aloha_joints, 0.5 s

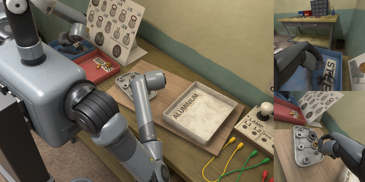R joints 6 38 -32 130 30 -66 16, 480 -88 70, 6 12 -99, 80 59 11, 0, tips 36 77 95, 30 110 121, 6 40 65, -13 37 59. L joints 85 77 -118 95 -122 77 0, 502 484 38, 45 28 -85, 52 -85 -1, 2, tips 16 -37 123, 24 -56 124, 6 -56 124, -14 -43 56. Torso joints 765. Camera -230 -613 969, 54 44 -72, 65 -76 2
[1.482, 1.344, -2.056, 1.660, -2.134, 1.352, 0.004, 0.02, 0.016, -0.037, 0.123, 0.024, -0.056, 0.124, 0.006, -0.056, 0.124, -0.014, -0.043, 0.056, 0.110, 0.670, -0.550, 2.277, 0.522, -1.154, 0.280, 0.00, 0.036, 0.077, 0.095, 0.030, 0.110, 0.121, 0.006, 0.040, 0.065, -0.013, 0.037, 0.059, 0.765]

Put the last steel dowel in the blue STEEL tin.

[1.478, 1.340, -2.055, 1.658, -2.135, 1.351, 0.007, 0.00, 0.019, -0.056, 0.116, 0.023, -0.044, 0.119, 0.006, -0.046, 0.119, -0.013, -0.042, 0.057, 0.110, 0.669, -0.550, 2.277, 0.522, -1.154, 0.280, 0.00, 0.036, 0.077, 0.095, 0.030, 0.110, 0.121, 0.006, 0.040, 0.065, -0.013, 0.037, 0.059, 0.765]
